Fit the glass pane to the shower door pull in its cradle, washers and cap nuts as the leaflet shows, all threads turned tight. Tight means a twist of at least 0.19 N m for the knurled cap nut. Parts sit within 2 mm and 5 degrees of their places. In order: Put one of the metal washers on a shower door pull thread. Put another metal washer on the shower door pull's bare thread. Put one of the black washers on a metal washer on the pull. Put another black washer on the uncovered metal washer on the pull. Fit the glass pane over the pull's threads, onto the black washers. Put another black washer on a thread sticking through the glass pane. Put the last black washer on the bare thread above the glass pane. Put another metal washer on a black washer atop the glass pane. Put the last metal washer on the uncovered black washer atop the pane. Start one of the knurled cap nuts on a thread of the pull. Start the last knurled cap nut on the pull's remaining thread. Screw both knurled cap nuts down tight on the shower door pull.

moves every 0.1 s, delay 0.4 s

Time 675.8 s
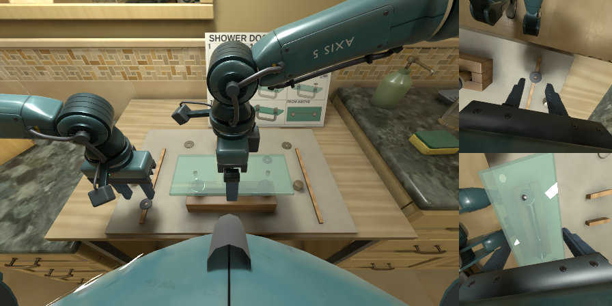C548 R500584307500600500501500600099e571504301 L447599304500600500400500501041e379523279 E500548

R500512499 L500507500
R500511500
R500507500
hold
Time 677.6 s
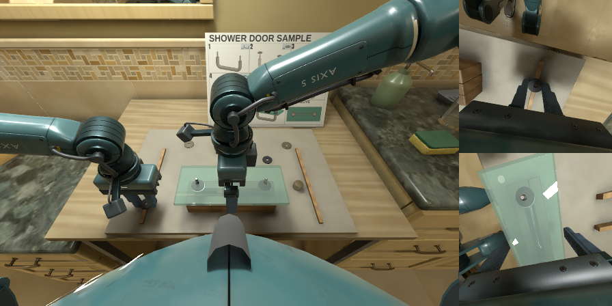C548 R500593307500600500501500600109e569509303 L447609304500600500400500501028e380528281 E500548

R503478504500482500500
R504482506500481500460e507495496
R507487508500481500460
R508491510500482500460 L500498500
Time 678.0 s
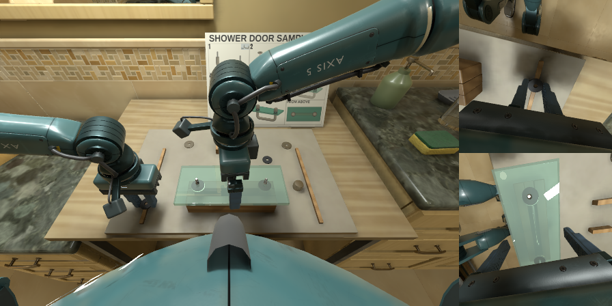C548 R500586307500600500485500599109e571506302 L447609304500600500400500501028e380528281 E500548

R510497513500482500460 L502486500e500491498
R512502515500482500460 L505472501e501484497
R514506516500482500460 L515462503e508480504
R515510518500482500500 L526458506e519477514
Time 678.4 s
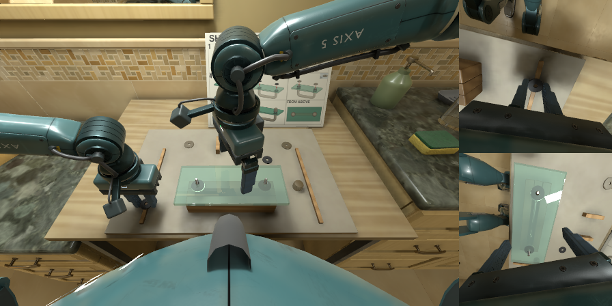C548 R502579309500600500460500592100e574505301 L447610304500600500400500501028e380528281 E500548

R517512520500482500500 L536462509e528476522
R518513521500481500500 L543468510e535477526
R517514521500481500500 L546472510e539480526
R517514521500482500500 L546475510e540483523
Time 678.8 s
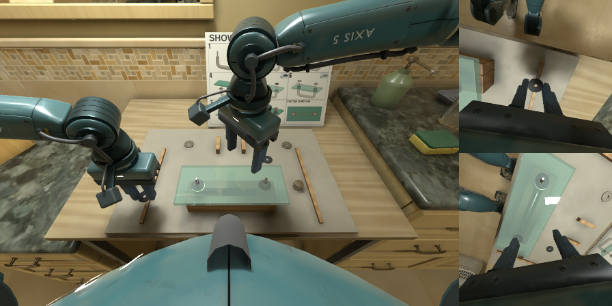C548 R508580316500600500434500575059e581510301 L452596305500600500400500501028e384519283 E500548

R517513520500482500500 L538487509e534490518
R517514520500481500500 L528498507e526496513
R516514520501482500500 L514503504
R515515519501482500500 L504503502
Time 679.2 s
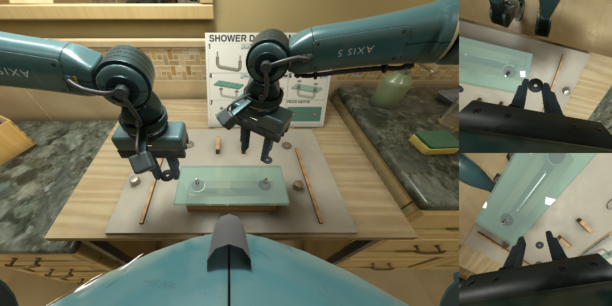C548 R515585324500600500418500557042e585515301 L469583308500600500400500501028e397512292 E500548

R513516517500482500500
R512516515500482500500
R509515511500485500500
R505513506500489500500
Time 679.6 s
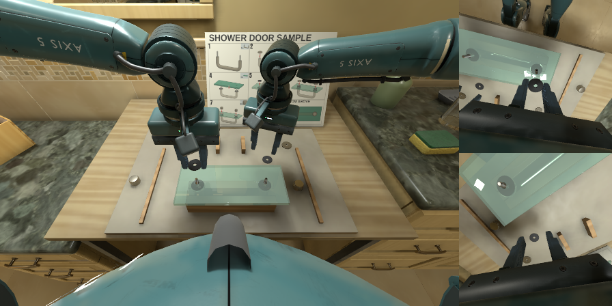C548 R522591333500600500405500532042e588521301 L481580311500600500400500501028e409509298 E500548

R502508502501494500500
R500504501
hold
hold
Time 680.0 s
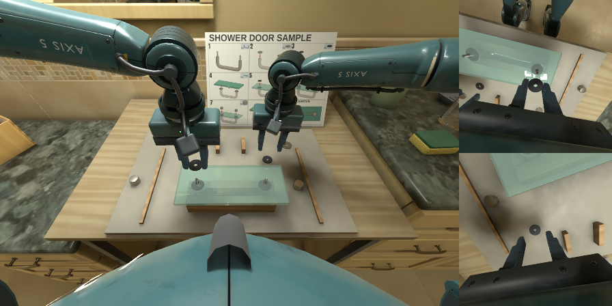C548 R527598340500600500400500506042e590526301 L481581311500600500400500501028e409509298 E500548

hold
hold
hold
R500509499
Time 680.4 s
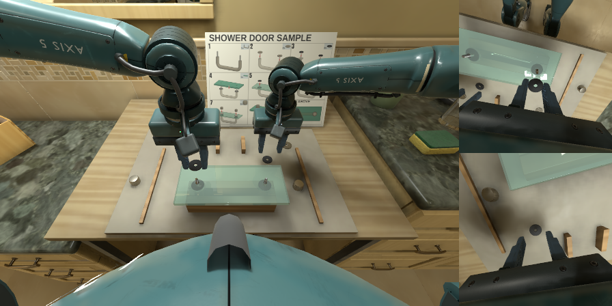C548 R528601340500600501400500501042e590527302 L481581311500600500400500501028e409509298 E500548

R500518499
R500521500
R500519500e496507503
R500514500e497504502
R500507500e498501501
Re498501501
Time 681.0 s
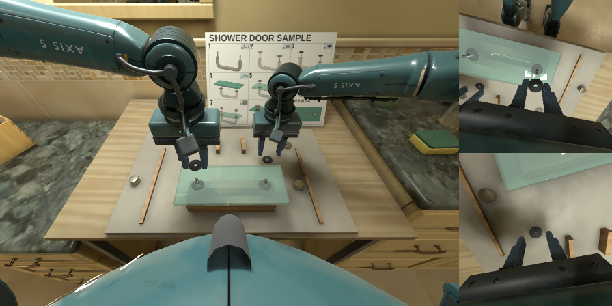C548 R528606340500600500400500501042e590531302 L481581311500600500400500501028e409509298 E500548

R499501500
R499501500499500500500
hold
L500500500
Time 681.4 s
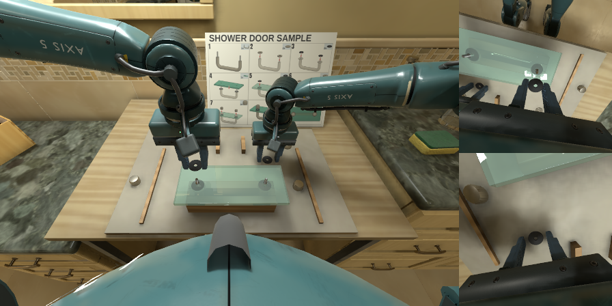C548 R528611340500600501400500501042e589531303 L481581311500600500400500501028e409509298 E500548

R500501500500500500482
hold
hold
hold
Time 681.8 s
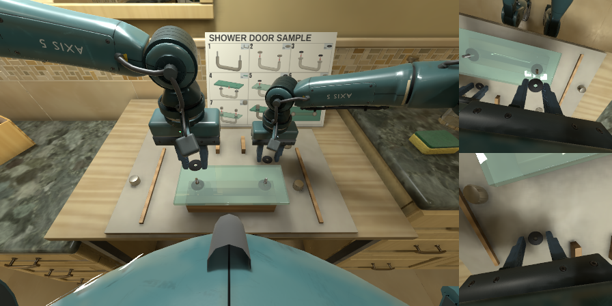C548 R528611340500600500400500501042e588531303 L481581311500600500400500501028e409509298 E500548

R500499500
R500488498
R499473496
R496462488
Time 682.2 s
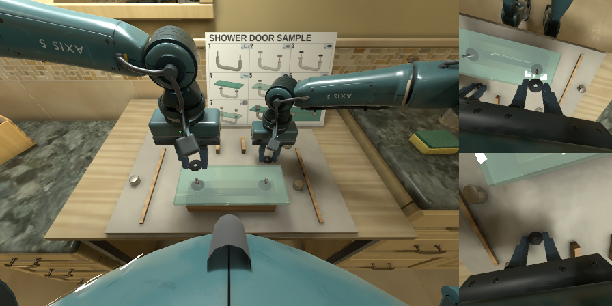C548 R528611340500600500400500501029e589531303 L481581311500600500400500501028e409509298 E500548

R493457479
R491459470
R489465463
R488469459e503478492
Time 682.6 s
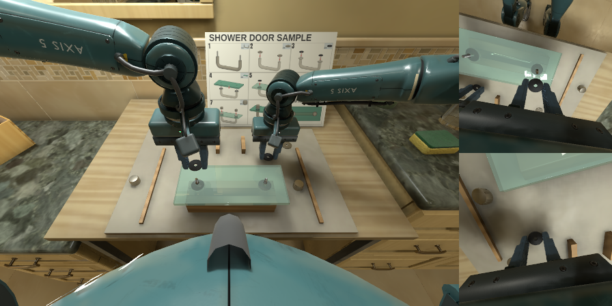C548 R527603339500600500400500501029e590526301 L481581311500600500400500501028e409509298 E500548

R489473460e499478493
R490484466
R492496475
R496502487
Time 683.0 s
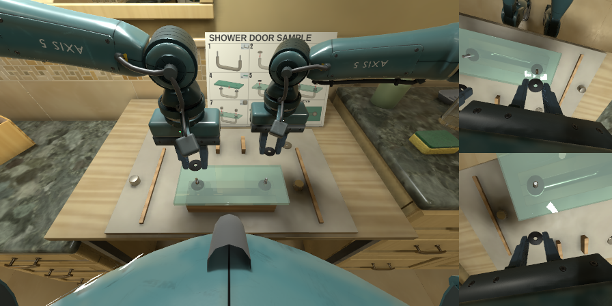C548 R523587327500600500400500501029e592519299 L481581311500600500400500501028e409509298 E500548

R498502496
hold
R500501501
hold
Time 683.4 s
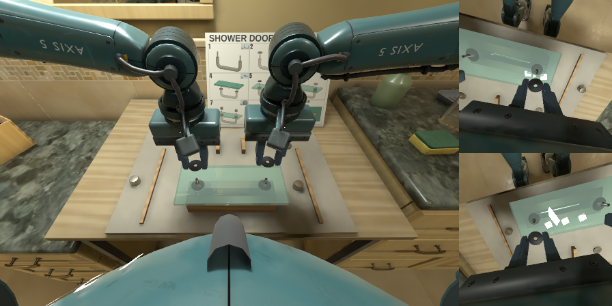C548 R519580312500600500400500501029e592513297 L481581311500600500400500501028e409509298 E500548

hold
hold
R500507491 L500509492
R501514484 L500517485
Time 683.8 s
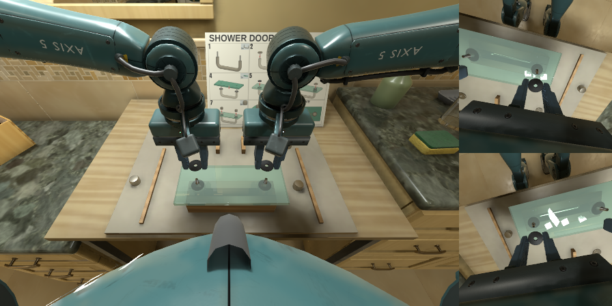C548 R519581311500600500400500501029e591513297 L481581311500600500400500501028e409509298 E500548

R501515488 L500517488
R500513496 L500513496
R500512499500499499500 L500511500
R500510500 L500509500
R500506500500500500500 L500505500
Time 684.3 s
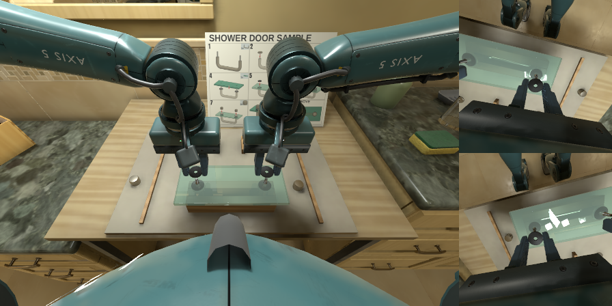C548 R519584308500600500400500501029e592514297 L481584308500600500400500501028e409510299 E500548

hold
hold
hold
R500500500500500500513 L500500500500500500513
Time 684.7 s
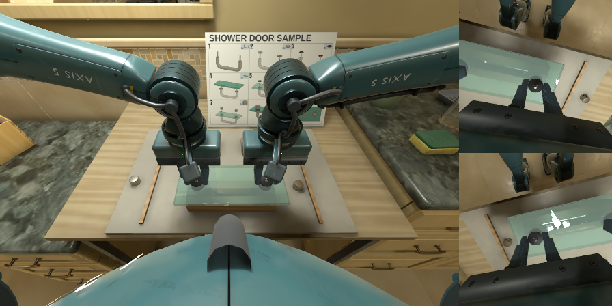C548 R519589307501600500400501500029e591517298 L481590307500600500400500501028e409513300 E500548

hold
hold
hold
R502495504500499500500 L499495503
R505486511500498500500 L497486510
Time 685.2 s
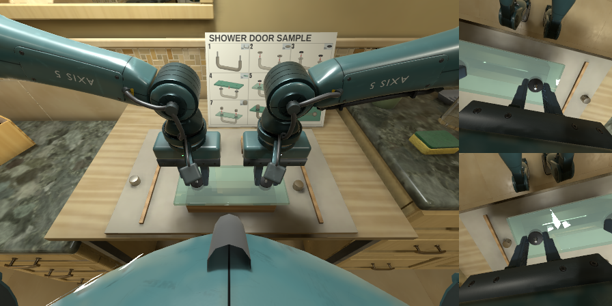C548 R519590307501600500400501501032e591517298 L481590307500600500400500501032e409513300 E500548

R512485523500497500500 L493486523
R520495537500496500500e512503494 L489495538
R524506545500495500500e511508496 L487505547
R526511547500496500500e509511498 L486511549
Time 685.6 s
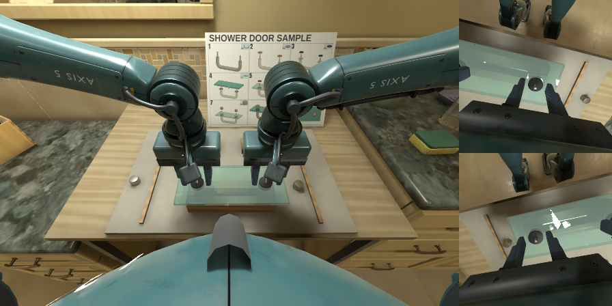C548 R519589307501600500400501500042e592517298 L481589307500600500400500501041e409513300 E500548

R526513547501496500500e505514501 L485513548
R525513547501496500500e501512503 L485513548
R525514546500496500500 L486514548
R525516546500496500500 L487516548
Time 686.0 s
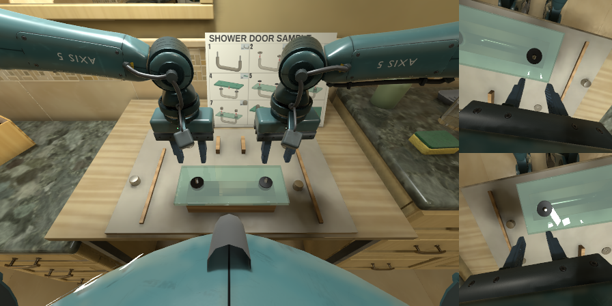C548 R527586322500600500400500494042e596518296 L477586322500600500400500501041e407515299 E500548

R521518540501496500500 L489518541
R514519528501496500500 L493519528
R508516516 L496516515
R503509506 L499509506
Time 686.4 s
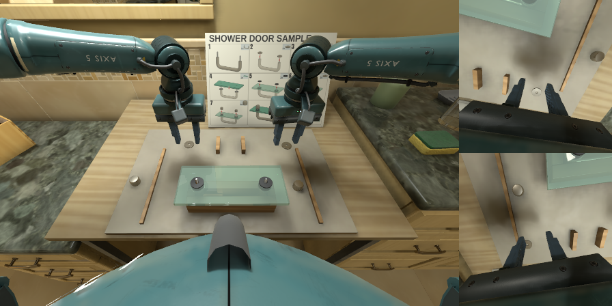C548 R539592342500600500401500488042e597524297 L471592343500600500400500501041e409521303 E500548

R500503501
hold
hold
hold
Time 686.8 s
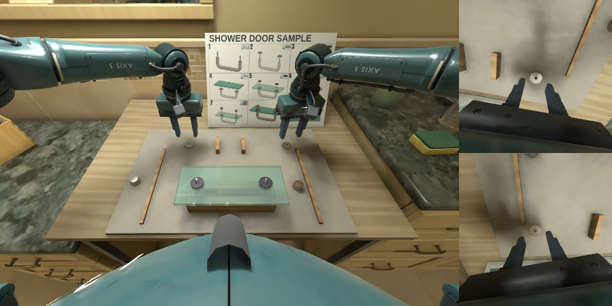C548 R546600355500600500401500483042e594530300 L467600356500600499400500501041e414528306 E500548

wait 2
R500509500 L499509500e501500500
R500518499 L499518500
R500522499 L500522500
R500520500 L500521500
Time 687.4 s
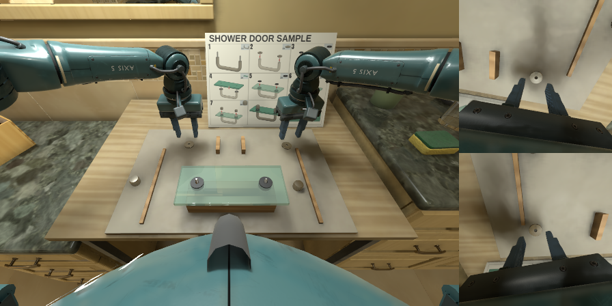C548 R546601355500600500401500483042e594530300 L467601357500600500400500501041e414528306 E500548

R500513500 L500514500
R500507500 L500507500
hold
L500501500
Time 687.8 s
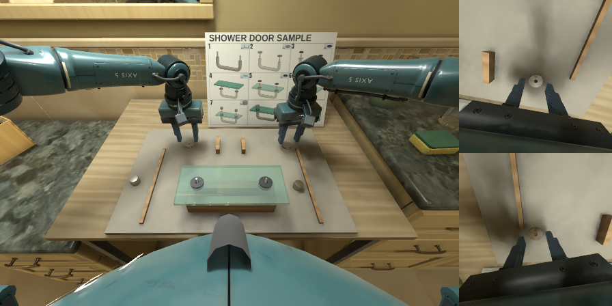C548 R546607355500600500401500483042e594533300 L467607357500600500400500501041e415530306 E500548

hold
hold
R500500500500500500484 L500501500500501500484
hold
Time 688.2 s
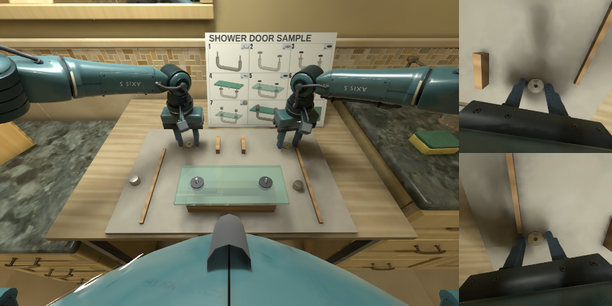C548 R546611355500600500401500483042e594535301 L467611357500600500400500501041e415532307 E500548

L500501500500500500500
hold
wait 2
R499494500500500500494 L501495497500500500494
R499483498500501500500 L502483493
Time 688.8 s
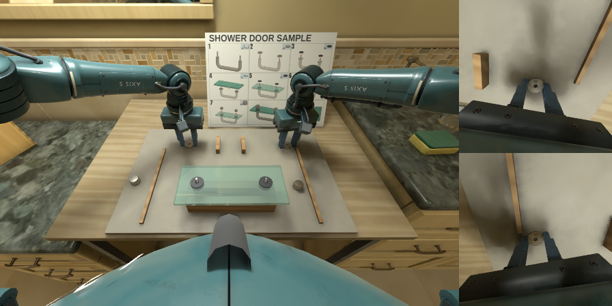C548 R546611355500600500401500483031e594535301 L467611357500600500400500501030e415532307 E500548

R496472492500503500500e503483497 L505472484
R491466484500504500500e504478495 L509469471
R485466476500504500500 L512471462
R481473468500504500500 L514475457
R478480463499503500500 L514477455
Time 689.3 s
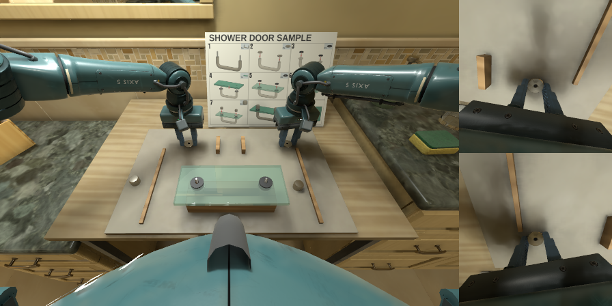C548 R545606354500600500401500485031e595531300 L467606355500600501400500501030e413528305 E500548

R477483462499503500500 L514477456e495480492
R476484461499504500500 L515477455e499479493
R477485461500504500500 L515478455e501480493
R477486461500503500500 L513481460
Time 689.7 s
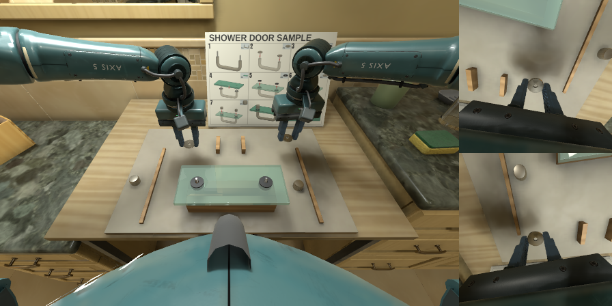C548 R539593345500600501400500490031e597524297 L472595340500600501400500501030e409521302 E500548

R476486461499503500500 L510484469
R479487466499503500500 L506490481
R484490473500503500500e491488501 L503498492
R490495483e494490500
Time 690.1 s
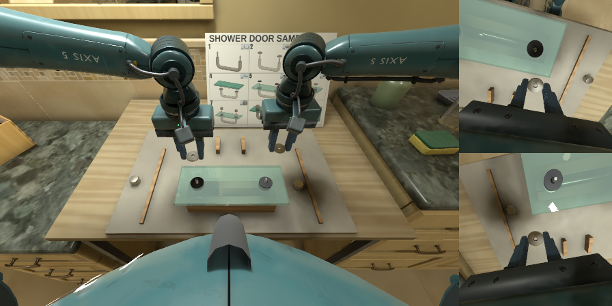C548 R529586328501600501400501496031e596519296 L478585320500600501400500501030e408513299 E500548

hold
R499501499
hold
hold
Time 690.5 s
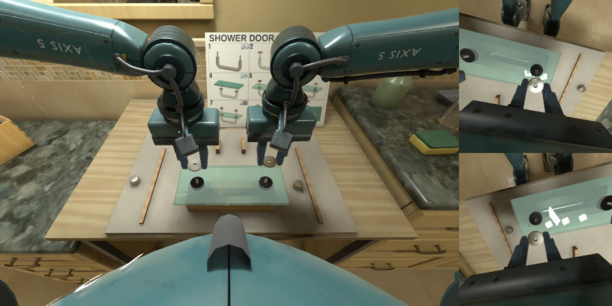C548 R520581313501600501400501500031e592514297 L481581311500600500400500501030e408509298 E500548

hold
hold
hold
R500508492 L500508491
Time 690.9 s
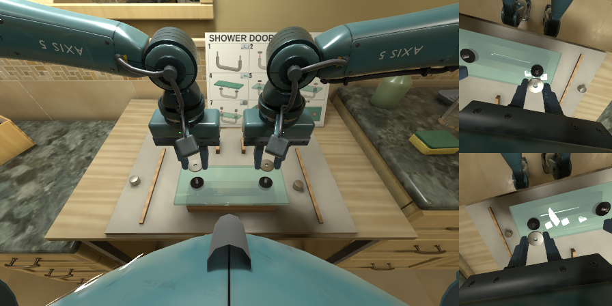C548 R519581311501600500400501501031e591513297 L481581311500600500400500501030e408509298 E500548

R500516484 L500516484
R501516488 L500516488
R500513496 L500513496
R500511500 L500510500
R500508500 L500508500
R500504500 L500505500
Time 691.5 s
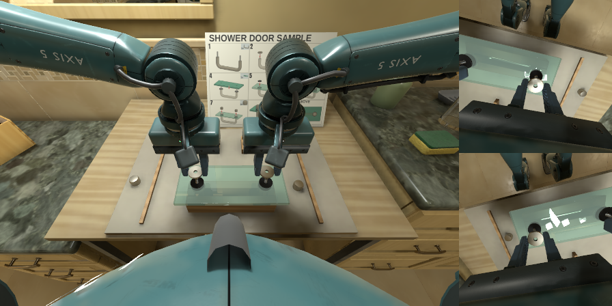C548 R519584308501600500400501500031e591514297 L481584308500600500400500501030e408510298 E500548

hold
hold
R500501500500500500511 L500500501500500500511
hold
